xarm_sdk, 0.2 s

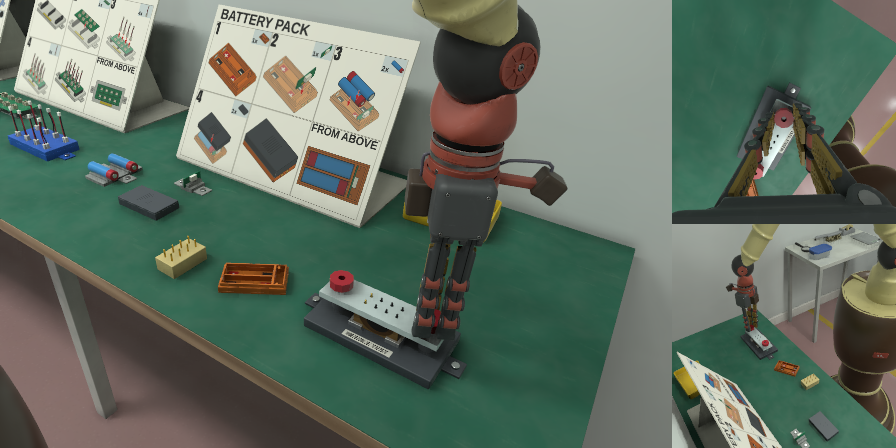R 138 -562 71, 0 0 -100, -94 35 0, 28. Base. Camera -232 -329 452, 80 -25 -55, -27 -96 4
arm.set_servo_cartesian([137.7, -561.6, 71.4, -180.0, 0.3, -110.5])
arm.set_gripper_position(180)
base.move(0.0, 0.0, 0.0)

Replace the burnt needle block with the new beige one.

arm.set_servo_cartesian([137.3, -562.1, 71.6, -180.1, -0.2, -93.2])
arm.set_gripper_position(245)
base.move(0.0, -0.1, 0.0)
